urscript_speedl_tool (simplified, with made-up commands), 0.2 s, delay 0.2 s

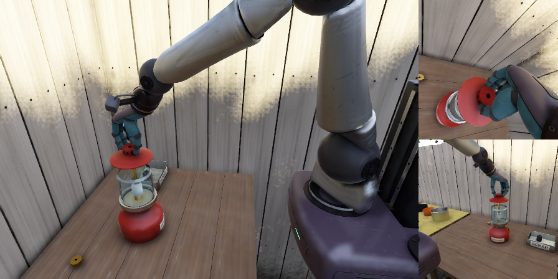R -214 338 603, -1 100 1, -82 -1 57, 36, tips 14 22 124, 21 72 125, 4 74 125, -12 66 122, -28 68 109. Base. Camera 1457, 0 46 89, 100 -1 0

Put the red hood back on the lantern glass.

speedl(in_tool([0.004, -0.001, 0.056, 0.00, 0.00, 0.00]), a=5)
rq_move(198)
set_thumb([0.000, 0.000, 0.000])
set_index([0.000, 0.000, 0.000])
set_middle([0.000, 0.000, 0.000])
set_ring([0.000, 0.000, 0.000])
set_little([0.000, 0.000, 0.000])
set_base([0.000, 0.000, 0.00])
